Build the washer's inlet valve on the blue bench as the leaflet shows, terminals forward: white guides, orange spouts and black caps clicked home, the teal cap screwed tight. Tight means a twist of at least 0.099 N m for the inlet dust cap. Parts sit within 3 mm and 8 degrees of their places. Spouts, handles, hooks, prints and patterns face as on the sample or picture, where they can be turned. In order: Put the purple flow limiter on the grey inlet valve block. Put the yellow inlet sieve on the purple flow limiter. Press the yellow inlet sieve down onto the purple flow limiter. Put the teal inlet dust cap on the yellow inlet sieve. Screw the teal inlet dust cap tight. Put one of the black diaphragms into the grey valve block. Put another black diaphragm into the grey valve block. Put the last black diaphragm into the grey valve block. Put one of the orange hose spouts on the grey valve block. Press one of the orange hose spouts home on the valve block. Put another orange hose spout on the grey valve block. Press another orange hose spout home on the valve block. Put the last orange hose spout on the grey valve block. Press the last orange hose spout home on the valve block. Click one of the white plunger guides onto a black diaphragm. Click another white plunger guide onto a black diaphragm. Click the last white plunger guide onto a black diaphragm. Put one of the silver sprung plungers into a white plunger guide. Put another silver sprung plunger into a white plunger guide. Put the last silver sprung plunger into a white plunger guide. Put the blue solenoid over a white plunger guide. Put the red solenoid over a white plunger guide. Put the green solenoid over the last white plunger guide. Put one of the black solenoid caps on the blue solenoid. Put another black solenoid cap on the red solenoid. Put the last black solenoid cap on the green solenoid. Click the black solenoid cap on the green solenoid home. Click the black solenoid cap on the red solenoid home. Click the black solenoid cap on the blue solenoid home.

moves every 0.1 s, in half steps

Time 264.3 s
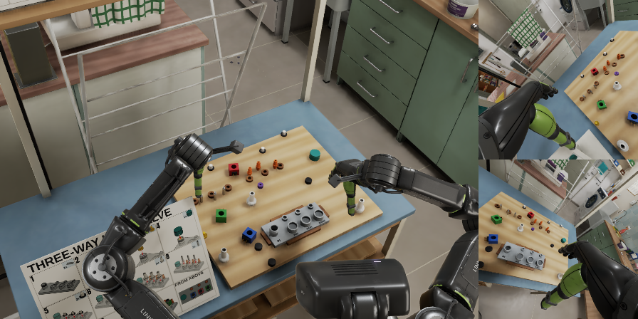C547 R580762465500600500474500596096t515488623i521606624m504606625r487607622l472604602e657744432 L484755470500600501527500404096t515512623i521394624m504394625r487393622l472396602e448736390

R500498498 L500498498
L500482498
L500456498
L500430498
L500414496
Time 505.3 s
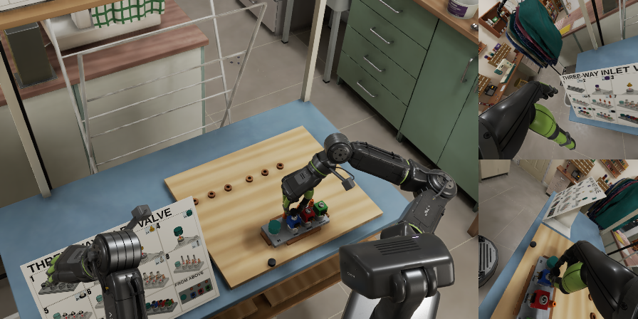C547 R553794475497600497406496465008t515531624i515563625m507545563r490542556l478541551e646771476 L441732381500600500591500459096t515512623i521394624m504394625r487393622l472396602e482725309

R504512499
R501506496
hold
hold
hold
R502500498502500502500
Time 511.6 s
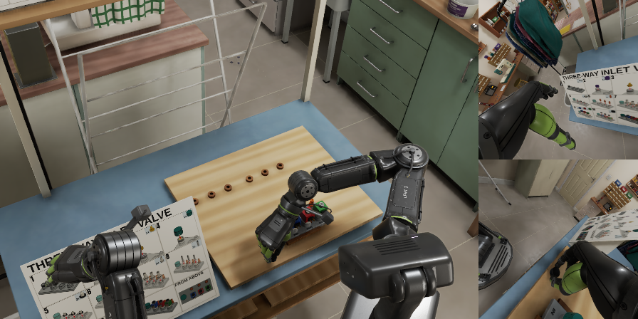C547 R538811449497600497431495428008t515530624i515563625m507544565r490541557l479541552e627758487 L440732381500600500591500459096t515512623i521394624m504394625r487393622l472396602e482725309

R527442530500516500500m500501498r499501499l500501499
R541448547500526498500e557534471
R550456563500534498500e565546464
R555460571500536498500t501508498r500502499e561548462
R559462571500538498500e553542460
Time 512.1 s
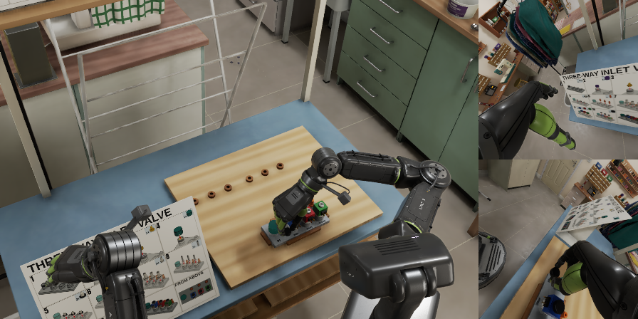C547 R549796463496600497415495447009t515530624i515563625m507545562r490542556l478542551e642768479 L441732381500600501591500459096t515512623i521394624m504394625r487393622l472396602e482725309

R557462569500538498500e542536464
R553466568500536498500e531528470
R546482556500530498500
R536498544500522498500
R523516525502514498500
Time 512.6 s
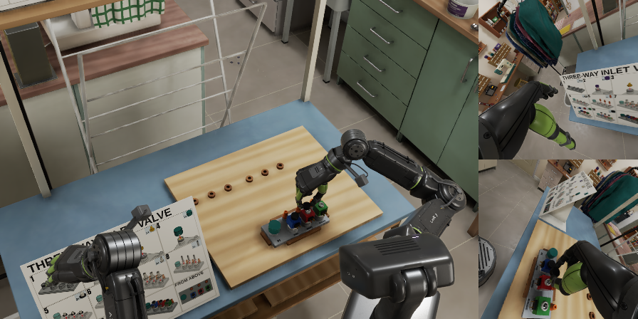C547 R562790480496600497403496474009t515530624i515563625m507545562r490543556l478542551e652775471 L441732381500600500591500459096t515512623i521394624m504394625r487393622l472396602e482725309

R512526513
R504524501500502498500
R500516498
hold
hold
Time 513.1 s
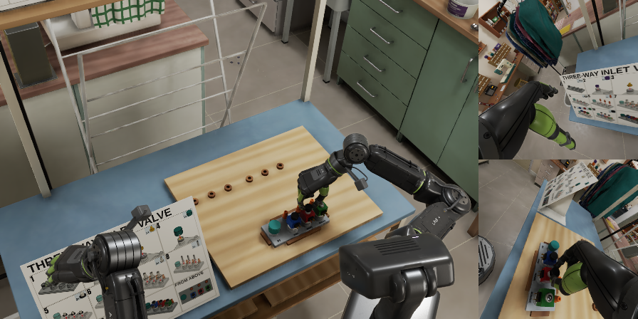C547 R564796481497600498403497478009t515530624i515563625m507545562r490543556l478542551e654776469 L441732381500600500591500459096t515512623i521394624m504394625r487393622l472396602e482725309

hold
R500500498502500502500
R500502498
R503502496502500500500
R503504496
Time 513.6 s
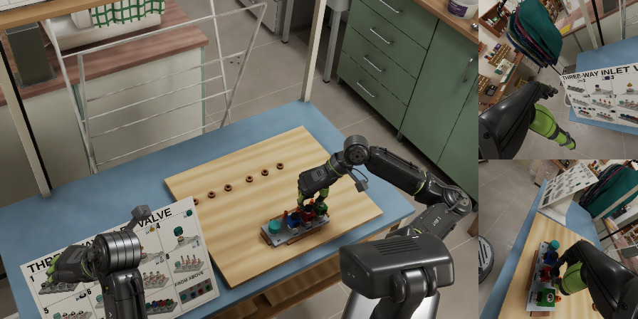C547 R564797481496600499403496478009t515530624i515563625m507545562r490543556l478542551e654777468 L441732381500600500591500459096t515512623i521394624m504394625r487393622l472396602e482725309

R501506496502500500500
R500508498e501510496
R500506498502500500500
R500504498
hold
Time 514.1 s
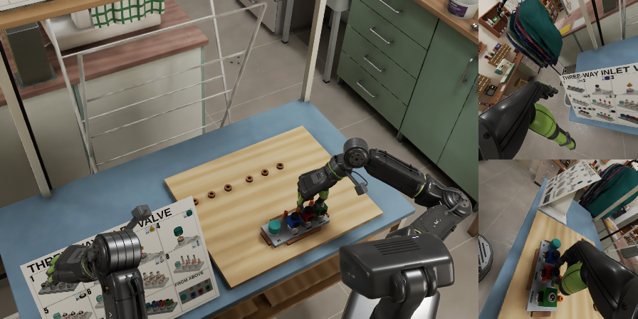C547 R564799482496600500403496478009t515530624i515563625m507545562r490543556l478542551e655778467 L441732381500600500591500459096t515512623i521394624m504394625r487393622l472396602e482725309

hold
R500500498t501506499i501495499
Rt500502500i500498500
Rt500499500i500501500
R501500496t500497500i500503500
Rt500497500i500503500
R500498498
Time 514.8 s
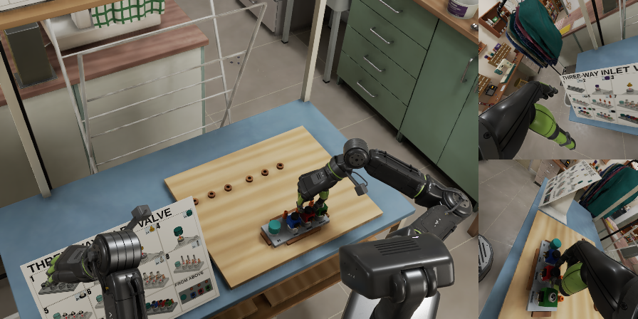C547 R564799481496600500403496478013t515527624i515565625m507545562r490543556l478542551e655778467 L441732381500600500591500459096t515512623i521394624m504394625r487393622l472396602e482725309

R500490498i500502500m500499504r500499502l500499501
R500478498t500498500i500502500m500499506r500498506l501498505
R500464500i500502500r500499504l500499503
R501458506m500500503r500499507l501498505
R504466521500502500500i500501500m500500502l500499504
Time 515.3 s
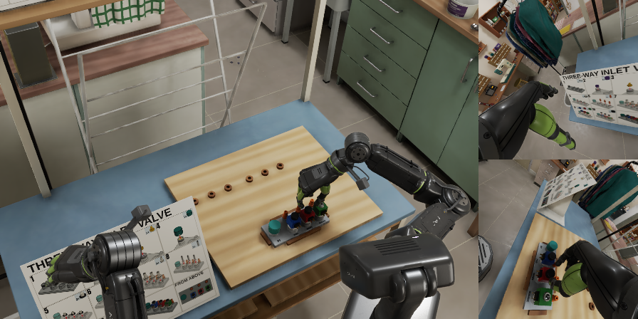C547 R564793482496600500403496478016t515525624i515569625m507544568r490541561l478540555e653776469 L441732380500600500591500459096t515512623i521394624m504394625r487393622l472396602e482725309

R506480540t500498500i500502500m500500502r500499505
R511506564500504500500i500501500m500500502r500500502e490500508
R512528580500504500500m500500502l501500501
R514542591500504500500m500500502l501500501
R514548593500504500500m499500502
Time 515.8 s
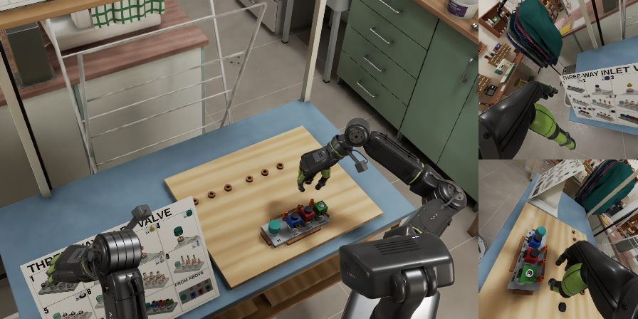C547 R567796501496600499402496481019t515524624i515570625m507544571r490541566l479539559e651775472 L441732381500600500591500459096t515512623i521394624m504394625r487393622l472396602e482725309

R514548593500506500500m499500502e485492515
R512546588502506500500m500500502e480492518
R511542574502504500500m500500502e480490518
R511536555
R508526532502502500500
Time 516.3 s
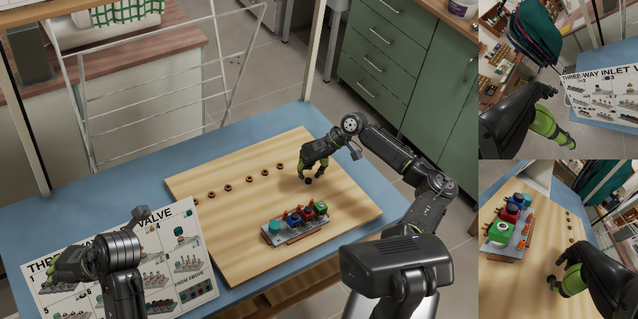C547 R570809522496600499401495484019t515523624i515570625m506544574r490541566l479539559e646772476 L440732381500600500591500459096t515512623i521394624m504394625r487393622l472396602e482725309

R503516515
hold
hold
hold
R500502498
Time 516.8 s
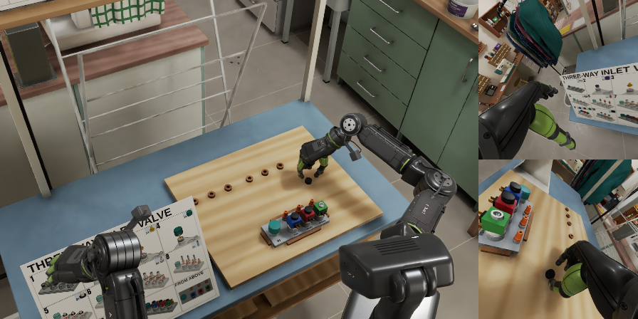C547 R570811525495600500401495485019t515523624i515570625m506544574r490541566l479539559e645771477 L441732380500600500591500459096t515512623i521394624m504394625r487393622l472396602e482725309

R500508498
R501514496
R501516496t500504500i499496500
R500514498
R500510498i500495500
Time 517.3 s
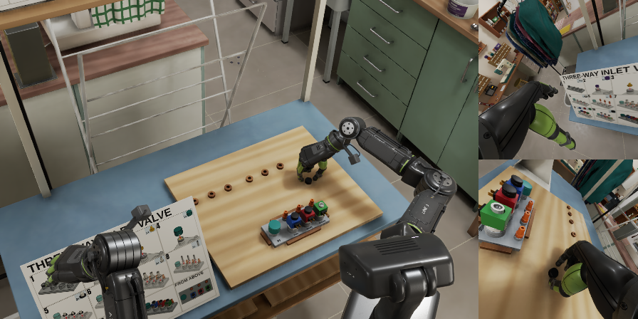C547 R570815525495600500401495485015t515526624i515568625m506544574r490541566l479539559e646771477 L441732381500600500591500459096t515512623i521394624m504394625r487393622l472396602e482725309

Rt500503501i500495500
Ri500495500
Rt500503500i500495500
Rt500506500i501494500
Rt501504499i501496499
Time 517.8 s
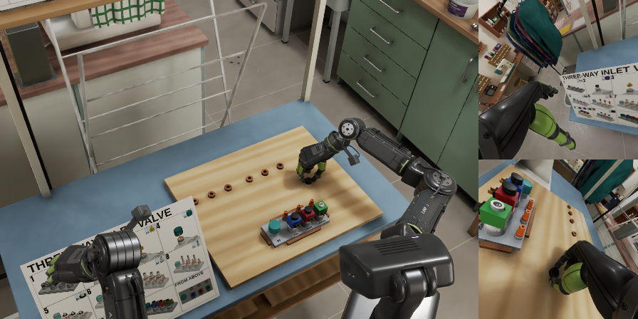C547 R570816525495600500401496485010t515528625i515562626m506544574r490541566l479539559e646771477 L441732380500600500591500459096t515512623i521394624m504394625r487393622l472396602e482725309

Rt501508498i501493498m500500498r500500498l500500499
Rt501510497i501491497m500500497r500500497l500500497
Rt501511497i501490497m500500497l501500497
Rm500500497r500500497
Rt500507498i501493498m500500497r500500497l501501498
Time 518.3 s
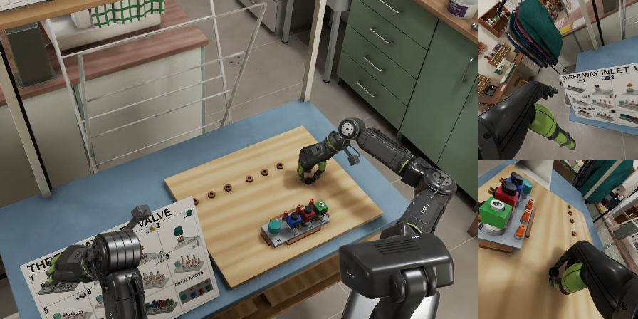C547 R570816525496600500401496485008t515530624i515562626m506544571r490540563l479539556e646771477 L441732381500600500591500459096t515512623i521394624m504394625r487393622l472396602e482725309

Rt500506499i501495499m500500497l500500498
R501488496m500500497r500501498l500501498
R503478496
R502462498t501506499i501494498l500501500
R501448496
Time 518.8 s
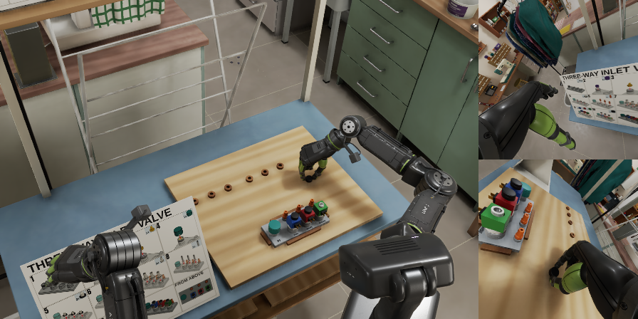C547 R570812525495600500401495485009t515529625i516562626m506544567r490541560l479541554e646771477 L441732381500600500591500459096t515512623i521394624m504394625r487393622l472396602e482725309

R501436484
R503436468e505506495
R505444444m500500501r500500501e515518485
R507452424500502500500e526524475
R513464405498504498500e534526466
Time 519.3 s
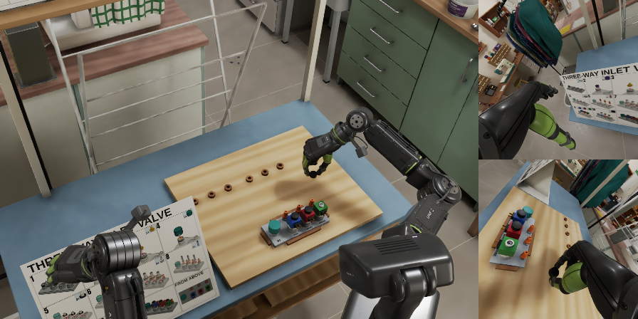C547 R571798514496600500401496486009t515529625i516562626m506544568r490541560l479541554e649774473 L440732381500600500591500459096t515512623i521394624m504394625r487393622l472396602e482725308

R513468397e532526464
R511478398t501508498i501493498m500500499r499500499e528526465
R508486410498500500500t501509498i501492498r499501498l500500499
R508498432498502500500t501510498i501491498m500500498l500500498
R505508454t501510497i501490497m500500497r500501498
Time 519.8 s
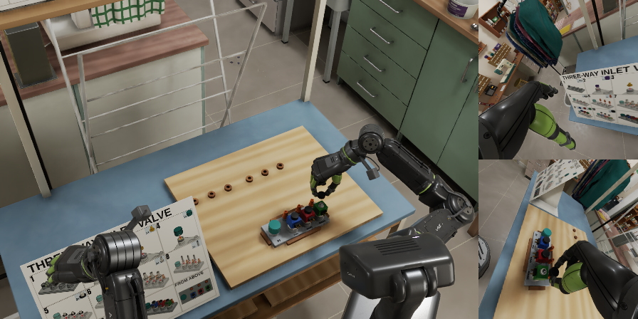C547 R574793490497600500401497488009t515530625i516562626m506544567r490542559l478541553e657780464 L441732380500600500591500459096t515512623i521394624m504394625r487393622l472396602e482725309

R503514476t501509498i501491498r500501498l500501498
R500512490t501506498i501494498m500500499r500500499l500500499
R501506496t501505499m500500501r500500501l501500501
Rm500500502r500499502l501499502
R500498498m500500503
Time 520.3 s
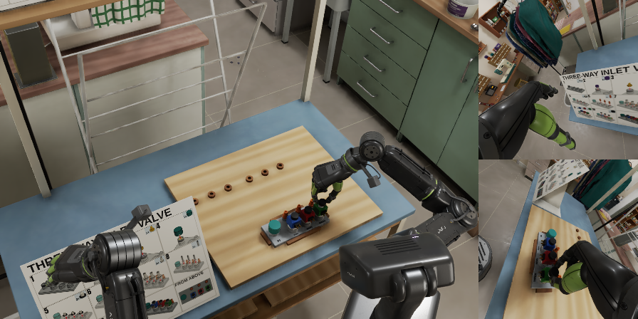C547 R574796487497600499401497488009t515529625i516562625m506544565r490542559l479541553e658781462 L441732381500600500591500459096t515512623i521394624m504394625r487393622l472396602e482725309

hold
hold
R500500498
R500502500502500500500
R500504500504500501500
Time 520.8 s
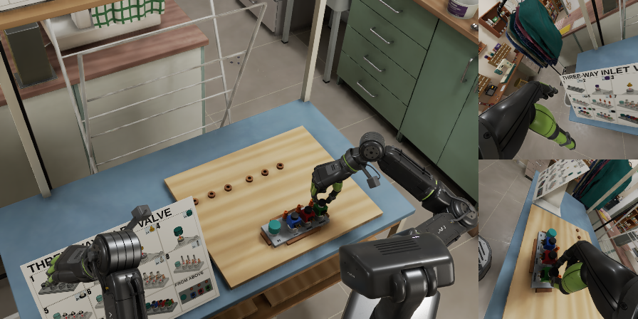C547 R574797487497600499401497488009t515529625i516562625m506544568r490542560l479540554e658781462 L441732381500600500591500459096t515512623i521394624m504394625r487393622l472396602e482725309

R498506500504500501500
R500508498
R500506498502500500500
R500502498
R500500498
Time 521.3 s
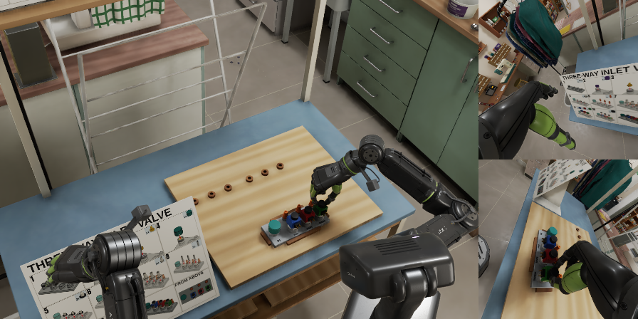C547 R574799488496600502401496488009t515529625i516562625m506544568r490542560l479540554e659781461 L441732380500600500591500459096t515512623i521394624m504394625r487393622l472396602e482725309

hold
hold
Rt500505499i500496499r500500501l500500501
R500498498t500502500i500499500r500500501
Rt500499500i500501500r500500499l500500499
Rt500497500i500503500r500500499l500500499
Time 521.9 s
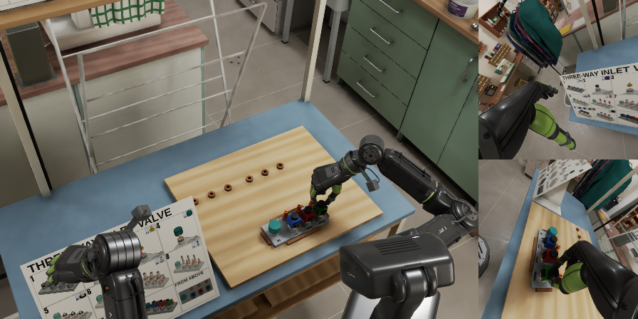C547 R574799488496600502401496488011t515528625i516563626m506544568r490542560l478540554e659782461 L441732380500600500591500459096t515512623i521394624m504394625r487393622l472396602e482725309

Rt500495500i500505500
Rt500495500i500506500m500500502r500500502l501499502
R501496496t500498500m500499504l501498503
R501492496498500498500i499502500m500499505l501498503
R501484496499500496500r500500502l501499502
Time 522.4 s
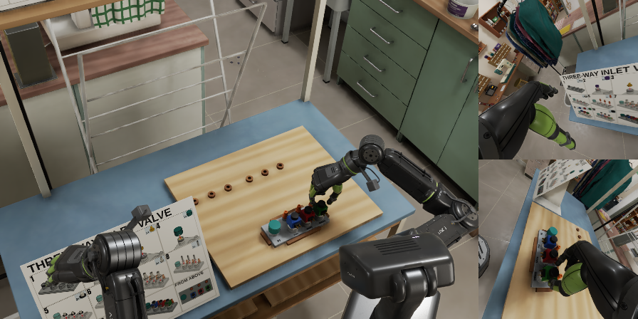C547 R574798488497600501401497488018t515524625i516569626m507543571r490541561l479538556e659781461 L441732381500600500591500459096t515512623i521394624m504394625r487393622l472396602e482725309

R499482496499500496500t500508500i500494500m500500503r500499505l500501503
R499484496499500496500l500501503e491498513
R501488496t500507499i500493499
Rt500506499i500494499
R500496498t500505500i500495500
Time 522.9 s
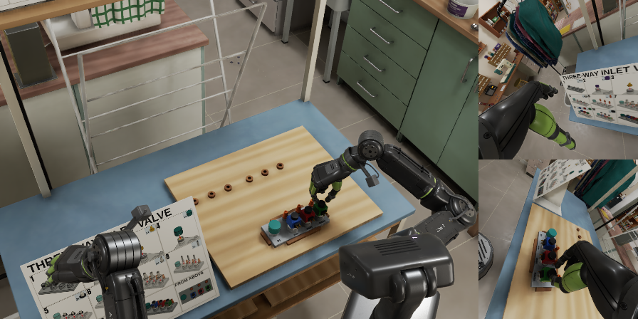C547 R574795487500600500401500488005t515532624i515562625m507543574r490540566l479539560e657780463 L441732381500600500591500459096t515512623i521394624m504394625r487393622l472396602e482725309

hold
Rt500504500i501496500
Rt500505500i501495500
Rt500505500i501495500
Rt499505500i500495500
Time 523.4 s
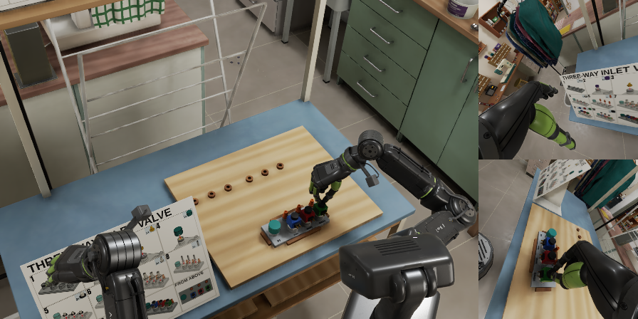C547 R574795487499600500401500488000t515539625i517555626m507543574r490540566l479539560e657780463 L441732381500600500591500459096t515512623i521394624m504394625r487393622l472396602e482725309

Rt500502499
R501502496t501507498i501494498m500500499r500500499l500500499
R501508496t501512496i502489496m500500497r500500497l500500497
R503516496t501510497i502492497l501500497
R503522496t500505499i500496499m500500497r500500497
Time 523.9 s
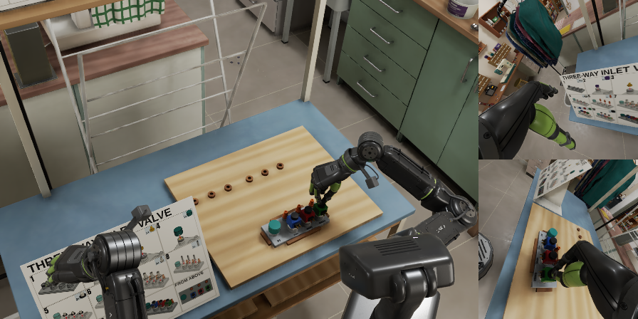C547 R574796487499600501401499488000t515542624i517552625m507543572r490540564l479539557e658780463 L441732380500600500591500459096t515512623i521394624m504394625r487393622l472396602e482725309

R503526496t501509497i501492497m500500497r500500497l501501498
R502530498t501512496i501489496m500500497l500500498
R502532498m500500497r500500497l500500498
Rm500500497r500500497l500500498
Ri502488495m500500497l500501498
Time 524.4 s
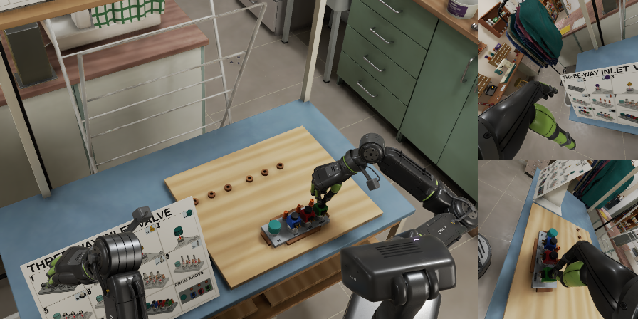C547 R574797487498600502401498488000t514543624i516552626m507543567r490540560l479539554e658780462 L441732380500600501591501459096t515512623i521394624m504394625r487393622l472396602e482725309

Rm500500497r500501497l500501498
R502530500
R502524500m500501498l500501498
R502514498
R500506498m500501498r499501499l500501499
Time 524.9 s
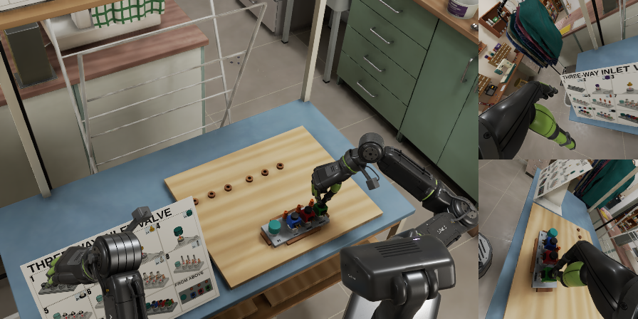C547 R574797487499600501401499488000t514543624i516553625m507544564r490541557l478541551e658780462 L441732380500600501591500459096t515512623i521394624m504394625r487393622l472396602e482725309

R500498498498500498500
R497492495r500501499
R491488492r500501499
R479484485e487496516
R468484479
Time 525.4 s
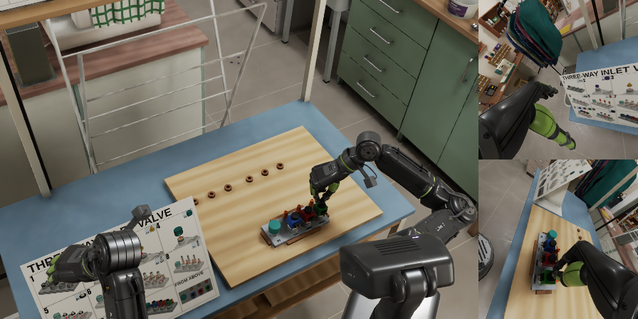C547 R572795486500600500401500488000t514543624i516552625m507545563r490543556l478542551e657779465 L441732381500600500591500459096t515512623i521394624m504394625r487393622l472396602e482725309

R460492477r500501500
R461500480
R475504485
R487506491t502508497i502492497m500501499r500501499l500501499
R497508495t501504499i501497499m500500501r500500501l501500501
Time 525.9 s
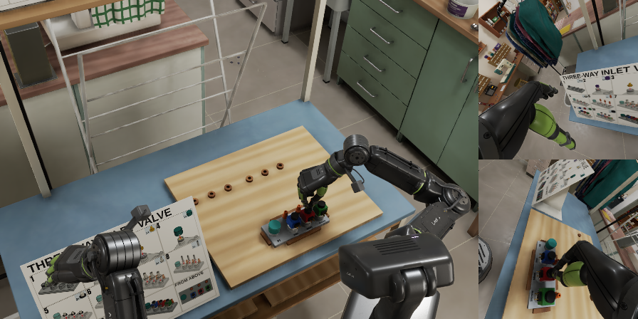C547 R564795482500600500401500488000t514543624i517552625m507545562r490543556l478542551e654776469 L440732381500600500591500459096t515512623i521394624m504394625r487393622l472396602e482725309

R501510496t501503498m500499503r500499502l501499502
R503514496m500499504r500498503l501498503
R503520496t501505498i501494498m500499504r500498503l500499503
R503524496t501510497i501490497m500500502r500499501l500500501
R505528497t502513496i502489496m500500499r500501499l500501499
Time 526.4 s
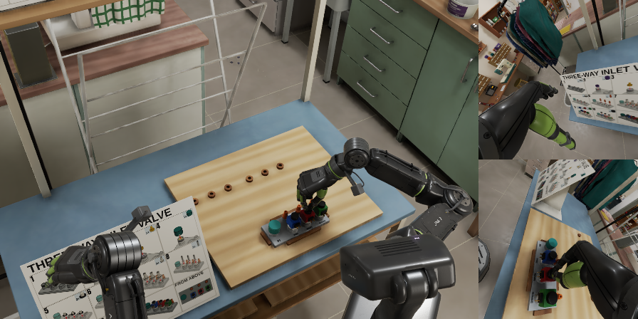C547 R564796481499600501401499488000t514541624i517552625m507544567r490541559l478540554e655776468 L441732380500600501591500459096t515512623i521394624m504394625r487393622l472396602e482725309

Rm500500497
Ri502489495r500501498l500501498
Rm500501498r499501498
hold
hold
R502522498e501510496
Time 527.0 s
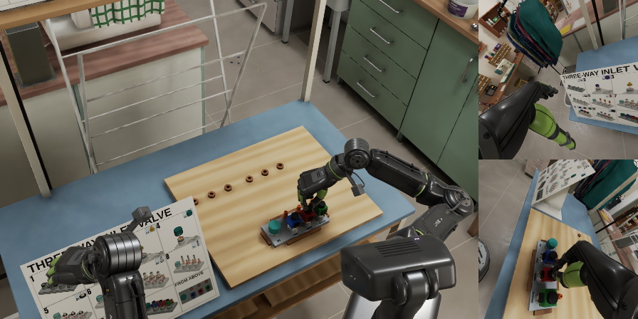C547 R564797481499600501401499488000t514542624i517552625m507545563r489543556l478542551e655776468 L441732380500600501591500459096t515512623i521394624m504394625r487393622l472396602e482725309

R500514498
R500506498
R500498498
R497492495m500500499
R491488492
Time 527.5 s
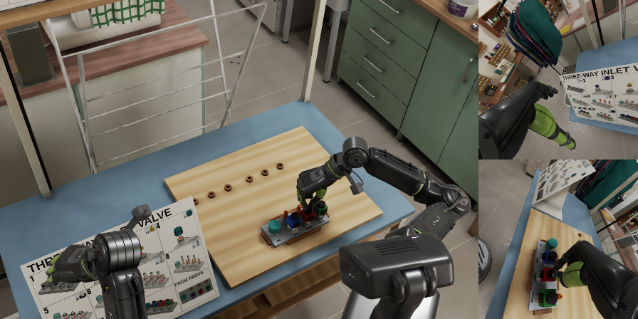C547 R563796481500600500401500488000t514543624i517552625m507545563r489543556l478542551e654776469 L441732381500600500591500459096t515512623i521394624m504394625r487393622l472396602e482725309

R480484486r500500499
R468484479
R462492476
R464500476
R475504483
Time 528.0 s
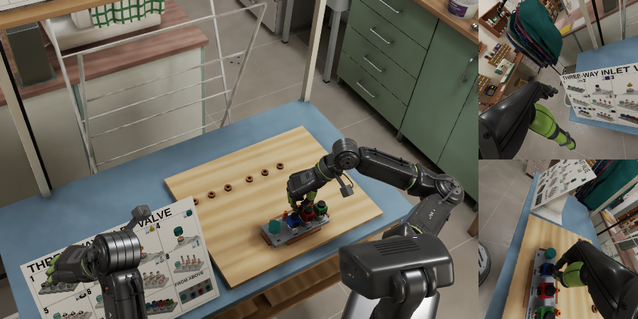C547 R555794477500600500401500488000t514543624i517552625m507545562r490543556l478542551e649771474 L440732380500600500591500459096t515512623i521394624m504394625r487393622l472396602e482725309

R488504489t502508498i501492498m500500499r500501499l500500499
R497508495t501503499i500497499m500500501r500500501l501500500
R503512496m500499503r500499502l501499502
R503516496m500499504r500498503l501499503
R503522496t501506498i500495498m500499504r500499503l501499503
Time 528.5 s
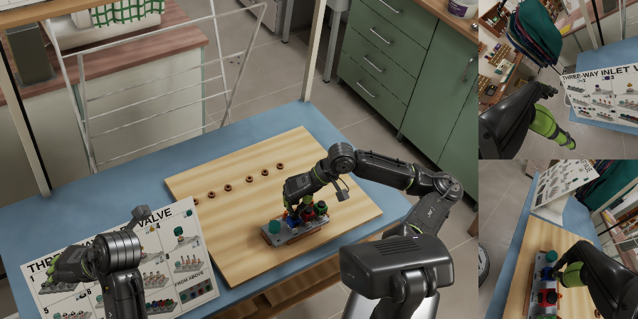C547 R554796476500600500401500488000t514542624i517553625m507544565r490542558l478541553e649771474 L441732380500600500591500459096t515512623i521394624m504394625r487393622l472396602e482725309

R505526497t502510496i501490496m500500502l500500501e504514493
R505530497t503512496i502489496m500501499r500501499l500500499e504514493
R504532499t503512496m500500497r500501498e506508493
Ri502488496m500500497r500501497l500501498e507502493
R505532497m500500498
